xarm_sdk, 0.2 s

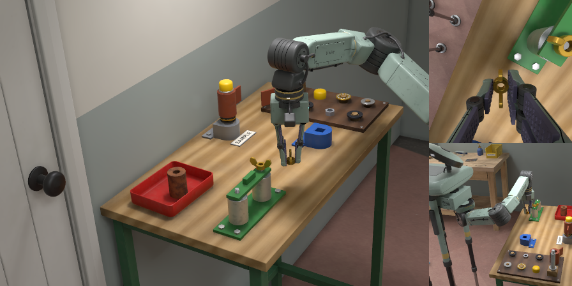R 569 221 92, -1 0 -100, 82 57 -1, 19. Base. Camera -223 1352 867, 59 -65 -47, -76 -64 -7
arm.set_servo_cartesian([568.6, 221.3, 92.0, -179.7, -0.2, 124.7])
arm.set_gripper_position(134)
base.move(0.0, 0.0, 0.0)

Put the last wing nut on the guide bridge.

arm.set_servo_cartesian([570.7, 262.7, 139.2, -180.0, 0.3, 120.9])
arm.set_gripper_position(1)
base.move(0.0, -0.1, 0.0)
